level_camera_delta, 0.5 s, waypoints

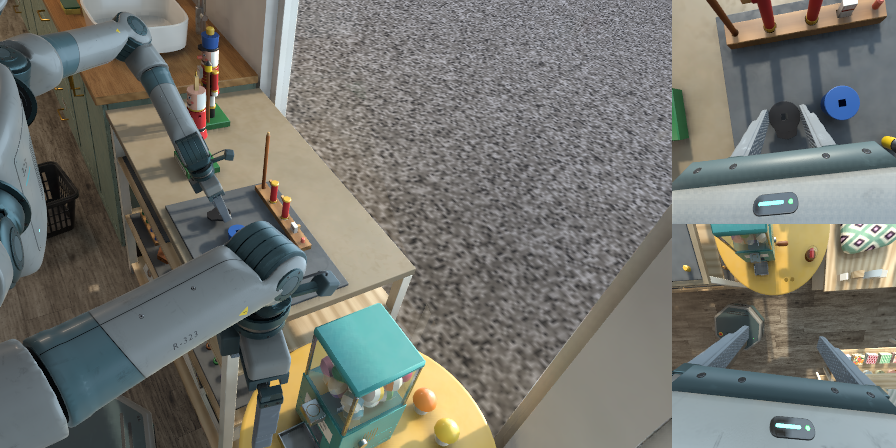R -7 686 396, 0 100 0, 33 0 -94, 128. L -161 1120 1231, 29 94 18, 52 0 -86, 57. Base. Camera 1168, 11 67 74, 99 -16 0

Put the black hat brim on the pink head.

R499499500500500500500 L443346600500500500490 B500500500
